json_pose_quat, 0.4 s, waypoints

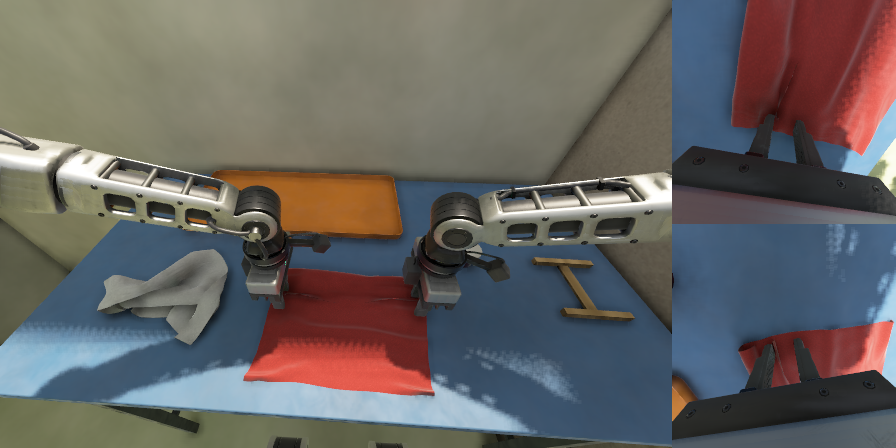R 362 -144 23, -2 0 -100, -100 1 2, 28. L 365 121 23, -2 0 -100, -100 1 2, 28. Base. Camera 121 4 467, 70 3 -71, 4 -100 0
{"right": {"position": [0.362, -0.144, 0.023], "rotation": [0.008, 0.702, -0.712, -0.008], "gripper": 0.028}, "left": {"position": [0.365, 0.121, 0.023], "rotation": [0.009, 0.702, -0.712, -0.007], "gripper": 0.028}, "base": [0.000, 0.000, 0.000]}

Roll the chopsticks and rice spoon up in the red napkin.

{"right": {"position": [0.239, -0.133, 0.035], "rotation": [0.035, 0.703, -0.709, 0.046]}, "left": {"position": [0.246, 0.135, 0.034], "rotation": [-0.045, 0.702, -0.710, -0.033]}}
